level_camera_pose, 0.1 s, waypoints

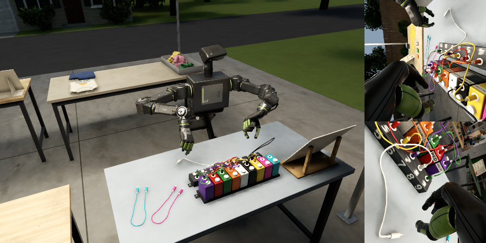R -17 833 1143, -30 94 -15, 46 1 -89, 12, tips 15 28 124, 15 66 125, 7 43 74, -10 40 66, -22 39 59. L 332 696 1067, -6 70 -71, 100 1 -8, 13, tips 15 -27 124, 16 -66 125, 7 -44 74, -10 -40 66, -21 -39 59. Base. Camera 935, -2 49 87, 100 4 0
R496708536470594485546501411012t500500500i500500500m500500500r500500500l500500500 L583674517494570429600501492013t500500500i500500500m500500500r500500500l500500500 B500500500

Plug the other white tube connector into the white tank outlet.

R492709539461588472559500419013i499500500 L583674517495571429600500493013t500499500
